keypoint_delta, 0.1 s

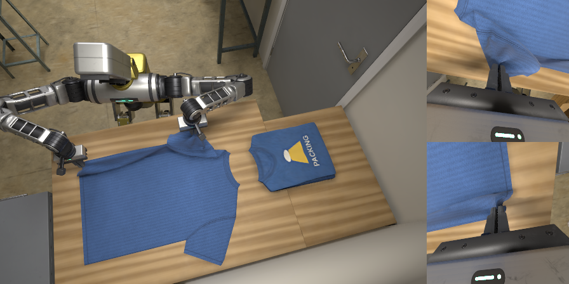R -530 1125 348, 2 100 -9, -97 0 -24, 3. L -56 1062 478, -1 100 4, -97 0 -24, 4. Base. Camera 1223, 2 93 38, 100 -3 0

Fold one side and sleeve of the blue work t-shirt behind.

R501504492503500512494500509 L494500498504500502495500500 B500500500
